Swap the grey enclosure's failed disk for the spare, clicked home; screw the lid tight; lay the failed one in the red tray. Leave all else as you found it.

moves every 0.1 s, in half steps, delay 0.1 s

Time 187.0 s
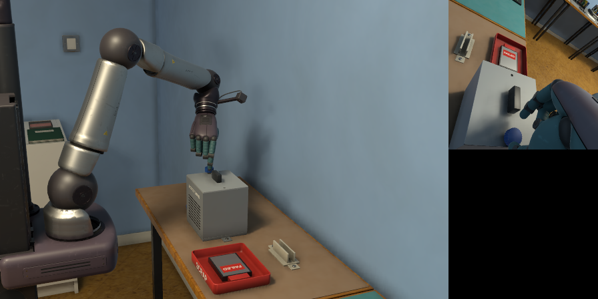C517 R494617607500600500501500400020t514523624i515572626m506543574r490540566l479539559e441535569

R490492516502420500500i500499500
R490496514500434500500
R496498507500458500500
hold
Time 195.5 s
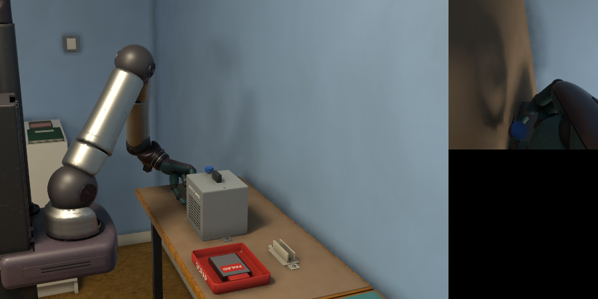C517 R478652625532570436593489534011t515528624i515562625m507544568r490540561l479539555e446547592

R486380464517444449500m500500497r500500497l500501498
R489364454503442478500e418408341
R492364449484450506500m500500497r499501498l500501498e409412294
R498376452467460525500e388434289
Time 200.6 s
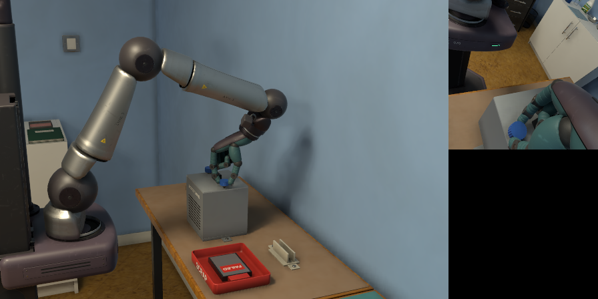C517 R504621581494599487416502554011t515528624i516562625m507545563r490543556l478541551e454538552

R503500495502652500500
R503498495502654500500t501512497
R503498495502656500500
R501498494500656500500
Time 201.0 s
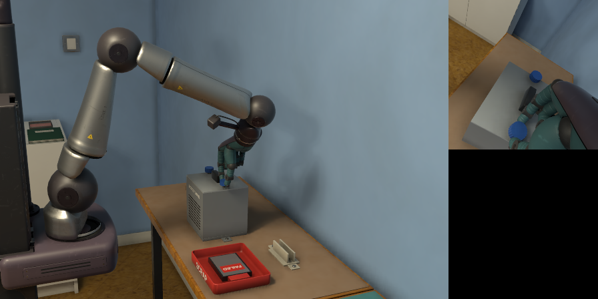C517 R504621581487599495475502597011t515527624i516562625m507545563r490543556l478541551e444533549

R500500492500656498500
R500500492500648498500
R498500493500640498500
R498498493500620498500
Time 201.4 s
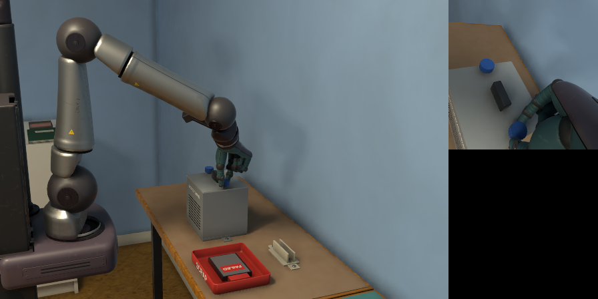C517 R505621581487599506558502581011t515528624i516562625m507545563r490543556l478541551e423528548

R497498495500600498500
R497500495500582498500
R497500497500572498500
R497500497500568500500
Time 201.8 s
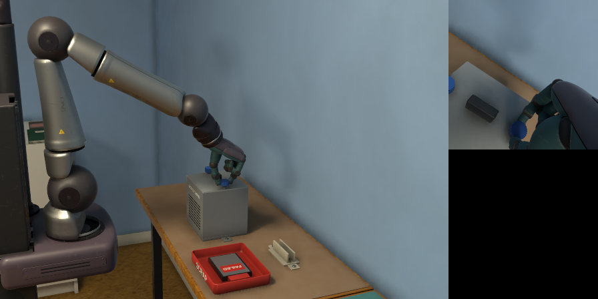C517 R504621581493599512593502537011t515528624i515562625m507545563r490543556l478541551e408528547

R497500497500568500500
R497500497500568500500
R497500497500568500500t503511497
R497500497500568500500
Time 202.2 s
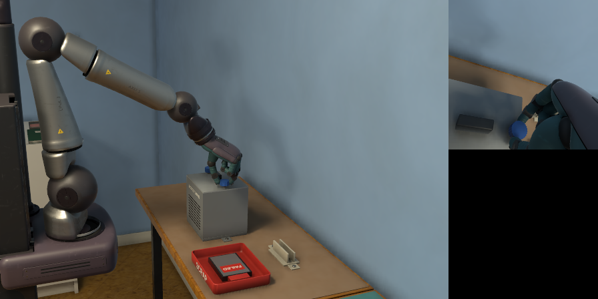C517 R504621580499599514600502495011t515528624i515563625m507545563r490543556l478541551e402529548

R497500497500574500500
R497500497500582500500
R497498497498592500500
R496498499498604500500t501510498
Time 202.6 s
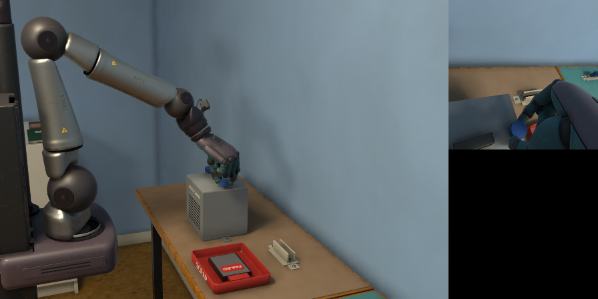C517 R504621580504599514591502459011t516529624i515563625m507545563r490543556l478541551e404528548

R496498499500622500500
R496498501500640500500e670512487
R496498501500650500500
R496498501498656500500
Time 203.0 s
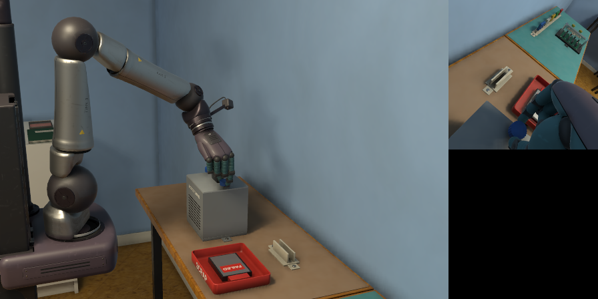C517 R504621580512599509544503410011t516528624i515563625m507545563r490543556l478541551e421528547

R495500503498656501500
R497498503495620503500t502507499i501493498e598536543
R498496501489530503500t501501500i500499500
R498494500486440507500t501498500i500502500
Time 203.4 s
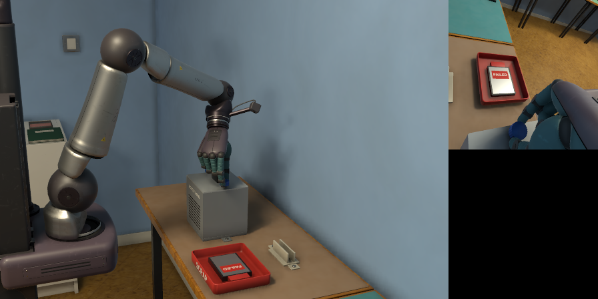C517 R504621580514599497469502405011t514528624i515563625m507545563r490543556l478541551e446534550

R499492498485380511500t501496500i500503500
R500492498486356515500t500496500i500504500
R500492498488348516500i500503500
R500494498490350516500t500499500i500503500m500499505r500499502l501498502
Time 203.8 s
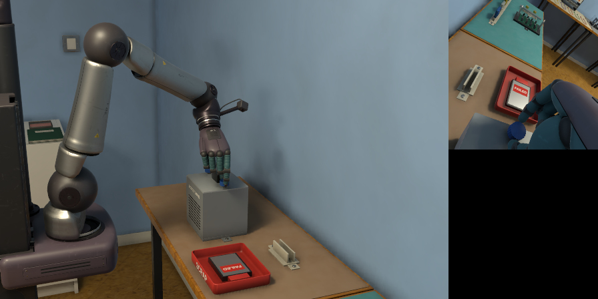C517 R504620581510599497529494405017t515524624i515567625m507545563r490543556l478541551e437531550

R499496498493358513500i500502500m500500506r500498506l500498505
R499498498495366511500m499500506r500498504l500499504
R500498498498384508500m499500506r500498507l500499503
R502496499500402506500m500500502l500500502
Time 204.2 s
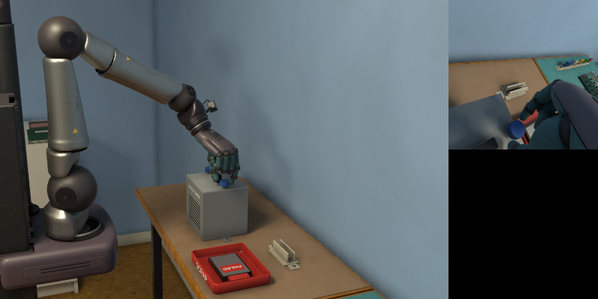C517 R503620581503600498589497455019t515523624i515569625m506544569r490541560l478540555e413528547

R502496499503418503500m500500502r500499505
R502496499503424503500m500500502l501500502
R502496499501426502500m500499503
R503496497500428500500m500500502l501500502
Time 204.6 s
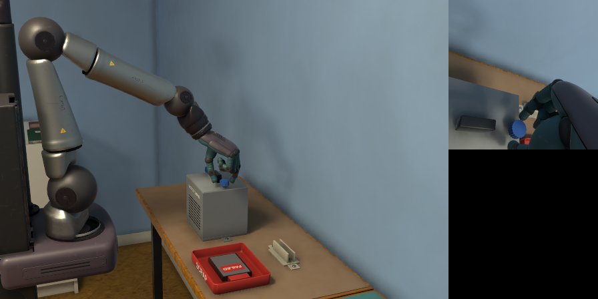C517 R503620581500600500600500502019t515523624i515570626m506544572r490540566l479539557e403528548

R503496497500428500500m500500501l500500502
R503498497500430498500m500500501
R500498498500428498500
R500500498500422498500
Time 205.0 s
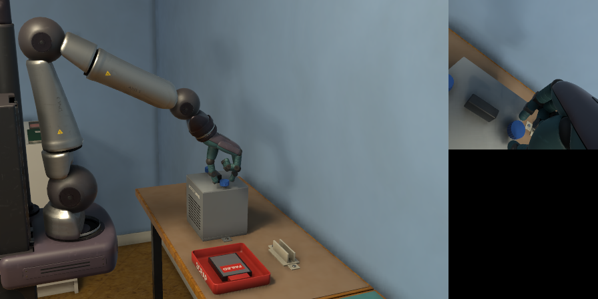C517 R504619580499600500591501541018t515523624i515570626m506543574r490540566l479539559e403528546

R500498500502416499500
R502498500502410499500
R502498500502396499500
R502498500500374498500
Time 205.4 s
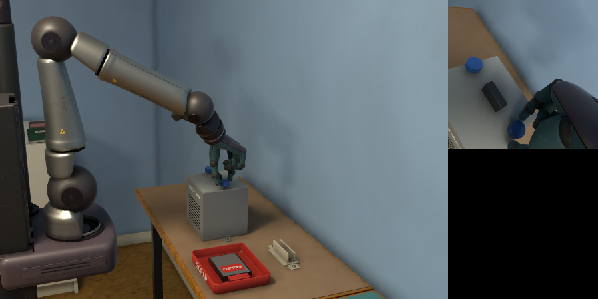C517 R504619581499600500563501578018t515523624i515570626m506543574r490540566l479539559e410528546

R500500500500356498500
R500500498500348498500
R499504498502344500500
R499504496501344502500
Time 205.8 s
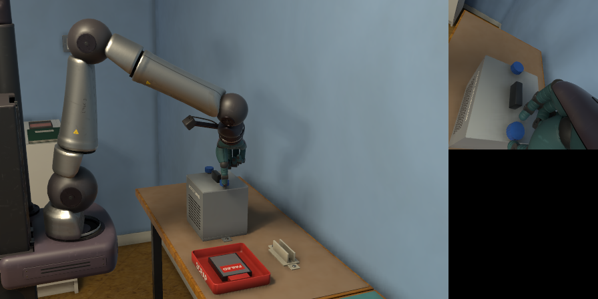C517 R504619581501600499489501599018t515523624i515570626m506543574r490540566l479539559e428529550

R499506498500344502500
R499506498500346502500t500502500i500497500
R499506498500378502500t500505500i500495500
R499502498500426502500i500495500
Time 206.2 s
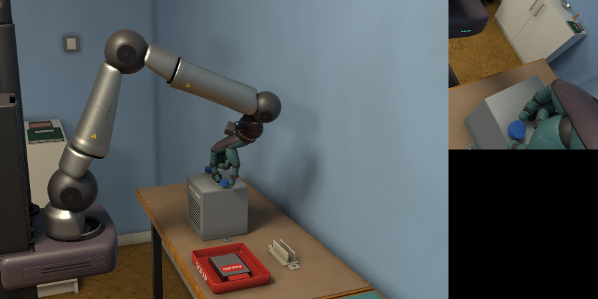C517 R504620581501600501417500556017t515524624i515568626m506543574r490540566l479539559e447535553

R499500498498466500500t500505500i500495500
Rt500504500i500499500
Rt500503499i500495498
R499500498500500500500t500507498i501490497m500500497r500501498l500500498
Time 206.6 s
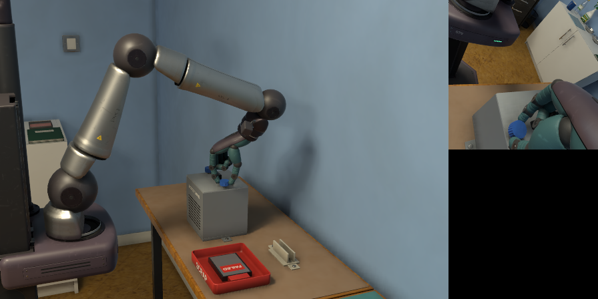C517 R504620581500600500406500535011t515528625i515566626m507543574r490540566l479539559e452537555

Rt501511497i502486496r500500497l501500497
Rt501511497m500500497
R499498498500514500500t501512497m500500497r500500497l501501497
R499500498500558500500m500500497r500500497
R499500498500604500500m500500497l500500498
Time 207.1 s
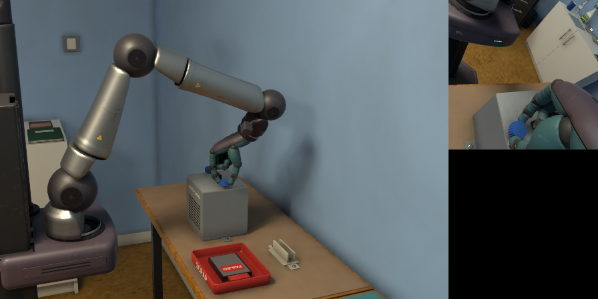C517 R504621581500600500407500536010t515529624i515564625m507544571r490540563l479539556e452537555

R499500498500636500500t502511497m500500497r500500497l500500498
R499500498500648500500m500500497l500500498
R499500498502652500500t503512497m500500497r500501497l500501498
R499498498502654500500m500500497l500501498
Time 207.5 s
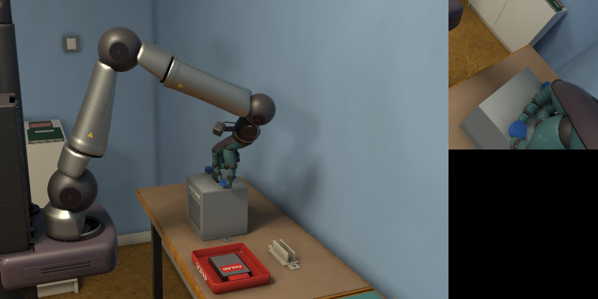C517 R504621581500600499448501585010t514529624i515564625m507544567r490540560l479540554e442533551

R499500498502654500500m500500497r500501498
R499500498502648499500m500501498l500501499
R499500498500630498500
R497498497500610498500m500501499r499501499l500501499
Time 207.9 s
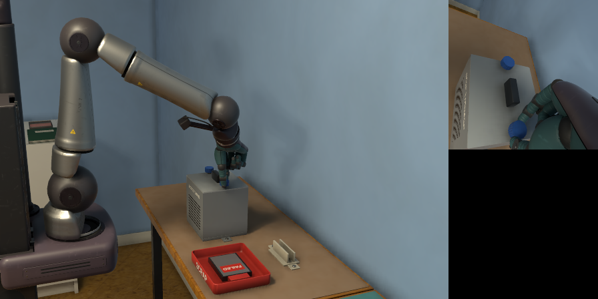C517 R504621581499600500540501592010t514529624i515564625m507544563r491541557l479541552e417528548

R497500497500596498500
R497500497500586498500
R498500500500578498500t503511497r500502499
R498500500500572500500
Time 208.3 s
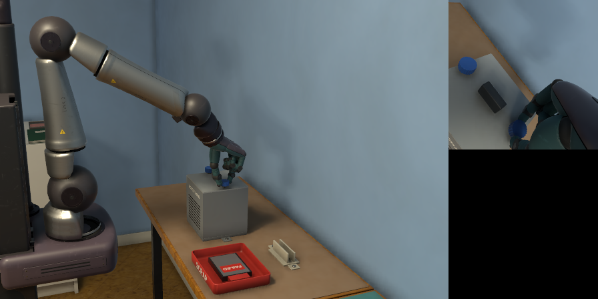C517 R504621580499600500582500557010t515530624i515565625m507545563r490542556l478542551e406528546

R498500500500568500500
R498500500500568500500
R498500500498568500500
R498500500498570500500
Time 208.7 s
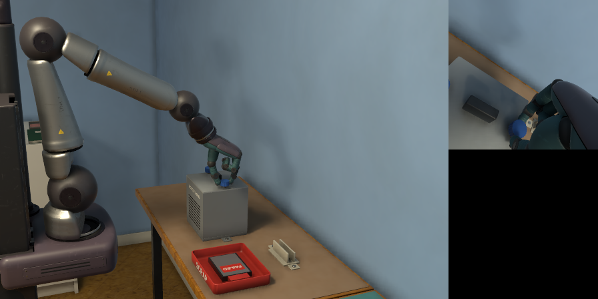C517 R504621580499600501596501526010t515530624i515565625m507545563r490543556l478542551e404528546

R500500500498572500500
R500500500499574498500
R500500500499588498500
R500500500498602500500
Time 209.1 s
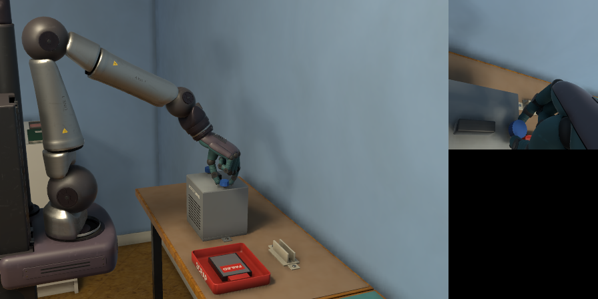C517 R504621581499600501599501487010t515530624i515565625m507545563r490543556l478542551e405528547

R500498500498620500500
R500498500498636500500
R500498500498646500500
R500500500498650500500e656530529
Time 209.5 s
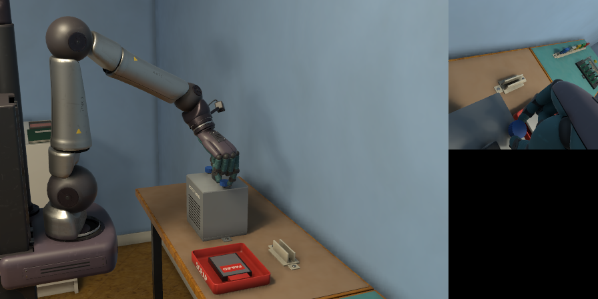C517 R504621581500600501572501431010t515529624i515564625m507545563r490543556l478542551e421528548

R500500500498652501500
R500500500498652501500
R500498500t502506499i501494499
R500496498498510501500t501500500i500499500
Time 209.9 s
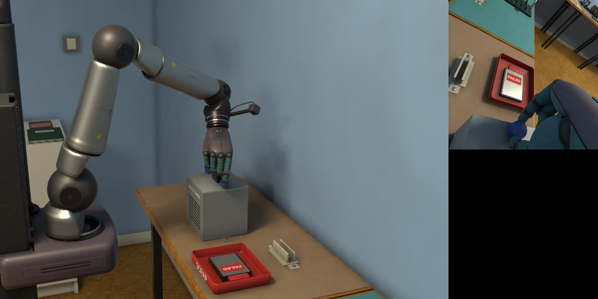C517 R504621581501600501495501400010t514529624i515564625m507545563r490543556l478542551e443533553

R499494498500424502500t501498500i500502500
R499492498500372500500t501496500i500504500
R496490499500354500500t500496500
R498492500498348500500
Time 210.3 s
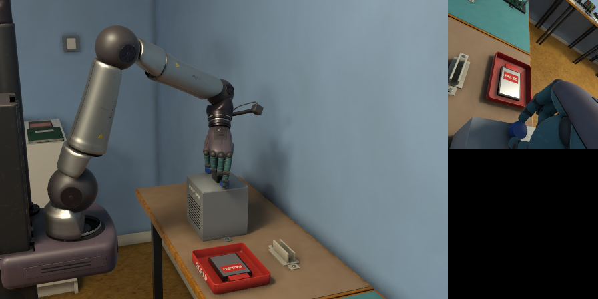C517 R504620581500600501520501402015t515526624i515567626m507545563r490543556l478542551e435530551

R498494500498352500500m500499503r500498502l500499502
R496496499499360498500i500501500m500499506r500499504l500499503
R497498497499372498500r500498507l501498506
R497498497500390498500m499500506l500499504
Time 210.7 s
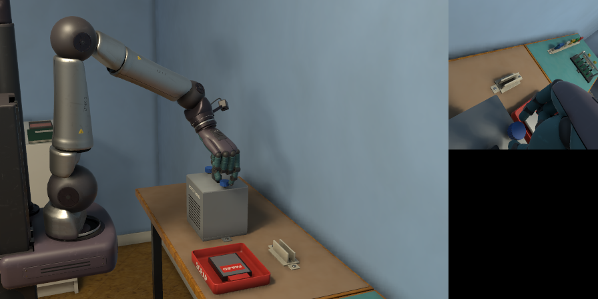C517 R504620581499600500580501441018t514524624i515569626m507544565r490542558l478541552e417528547

R500496498500406498500m499500503r500500504
R502496499502418499500r500500502l500500502
R502496499501424496500m500500502r500500502
R501498496501428496500
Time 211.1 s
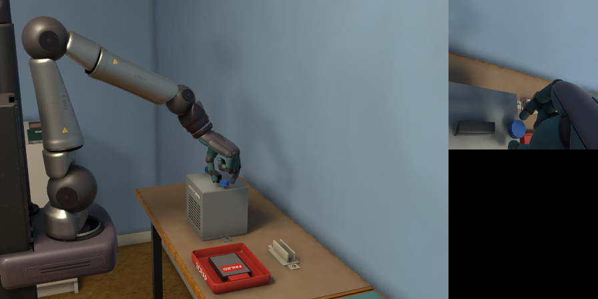C517 R504619581499600500600501500018t514524624i515570626m506544570r490541564l478540557e403528547

R501498496500430498500m500500502r500500502l500500502
R501498496500430498500m500500502r500499501
R500498498500430498500m500500502r500499501
R500498500500426498500m500500502l501499501
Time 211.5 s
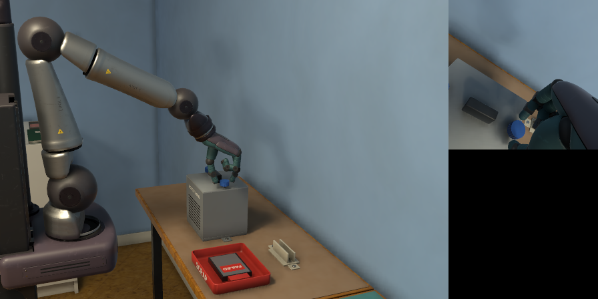C517 R504619580499600500594501534018t514524624i515570626m506543572r490541565l478540559e403528546

R500498500500418498500
R502498500500410498500
R502498500502398499500
R502498500502380499500
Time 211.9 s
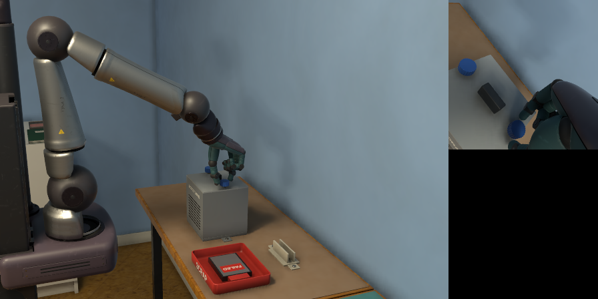C517 R504619580500600499566501575018t514524624i515570626m506543574r490540566l479539560e412528547

R500498500502364499500
R500500498500352498500
R500502498500348500500
R499506498500346500500
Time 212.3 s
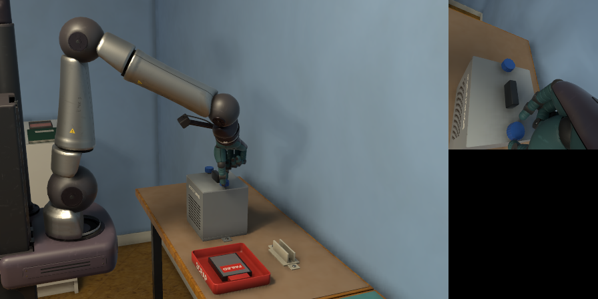C517 R504619581501600500507500600018t514524624i515570626m506543574r490540566l479539560e427529550

R499506498500346502500
R499508498500346502500
R499506498500366502500t501505500i500494500
R499504498500410502500
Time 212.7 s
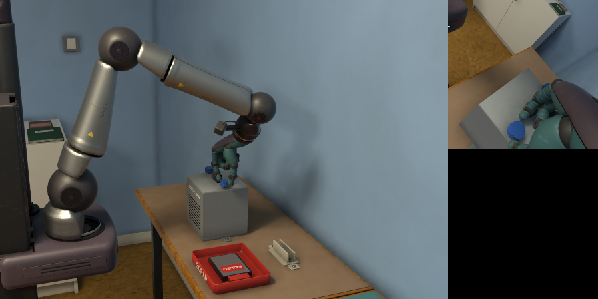C517 R504620581501600500428501569018t514524624i515570626m506543574r490540566l479539560e446534554

R499500498500454502500i500493499
Rt500504500
Rt500502500i500495499
Rt500507498i501491498m500500498r500500498l500500498
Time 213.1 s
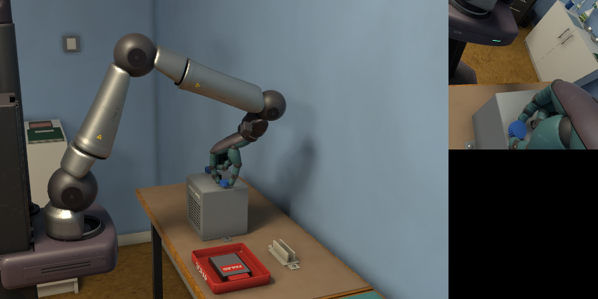C517 R504621581500600500407500536011t515528624i515565626m506543574r490540566l479539560e452537556

Rt501511497i502486496m500500497r500500497
Rt501512497m500500497l501500497
R499498498500502498500t501512497i503485496m500500497r500500497l501501497
R499498498500538498500i502486496m500500497r500500497
R499500498500584500500m500500497l500500498
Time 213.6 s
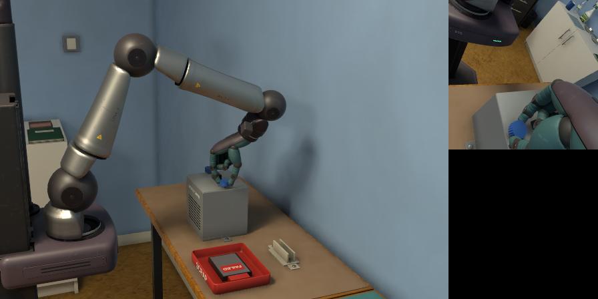C517 R504621581500600500407500537009t515529624i516564626m506543570r490540562l479539556e452537556

R499500496500626500500m500500497r500500497l500500498
R499500498500644500500
R499498498500652500500m500500497r500501497l500501498
R499498498502654500500
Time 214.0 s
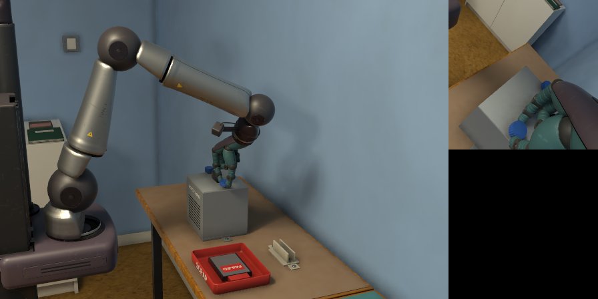C517 R504621581500600499449501586009t514529624i515564626m506543567r490540559l479540554e444533553

R499500498502654500500m500500497r500501498l500501498
R499500498502652499500
R499500498500638498500
R499498498500618498500m500501499r499501499l500501499
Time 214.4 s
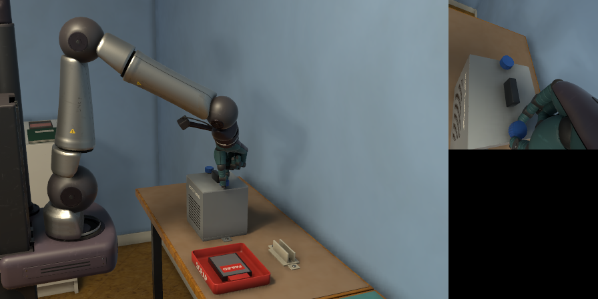C517 R504621581499600500532501595009t514529624i515563626m507543564r491541557l479541552e424528549

R499500498500602498500
R499500498500590498500
R499500498500580498500m500501499r500502499
R499500498500572498500
